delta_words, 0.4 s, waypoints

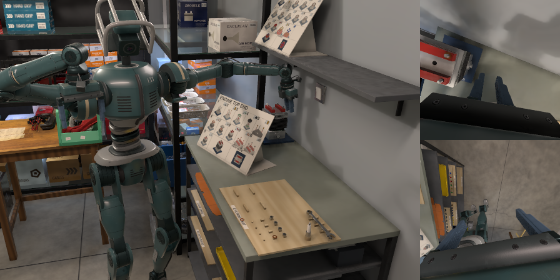R -397 424 1132, 0 100 0, -82 0 -58, 110. L 420 623 1863, 20 98 9, 38 0 -92, 25. Base. Camera 842, 0 40 92, 100 -1 0

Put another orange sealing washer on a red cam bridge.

R right 0 tipaway 0 L right 0 tipaway 0 B530489500
